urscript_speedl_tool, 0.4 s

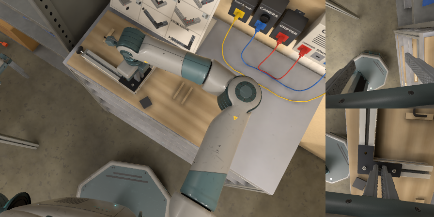R -79 950 358, 0 100 -1, 62 0 79, 9. L -480 827 257, 0 100 0, 56 0 83, 128. Base. Camera 1867, 1 97 24, 100 -1 0

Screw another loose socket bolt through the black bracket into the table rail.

speedl(in_tool([-0.001, -0.001, 0.001, 0.00, 0.00, 0.55]), a=5) # right
rq_move(255) # right
speedl(in_tool([0.000, 0.000, 0.000, 0.00, 0.00, 0.00]), a=5) # left
rq_move(0) # left
set_base([0.000, 0.000, 0.000])
